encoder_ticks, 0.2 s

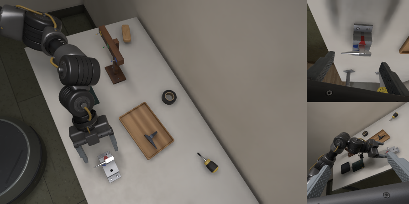R joints 115 41 -66 131 -65 -4 -13, 475 -73 445, 55 68 -49, 58 -73 -36, 110. L joints 68 18 -54 75 -73 -28 70, 684 67 95, 40 -42 -81, 81 57 11, 88. Torso joints 684. Camera 763 -63 799, 6 45 -89, 96 20 17
3354,2512,1302,3543,1306,2000,1894,110,2824,2248,1437,2902,1218,1730,2845,88,684

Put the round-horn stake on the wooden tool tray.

3354,2512,1303,3543,1307,2000,1894,110,2807,2222,1444,2844,1243,1729,2881,88,684
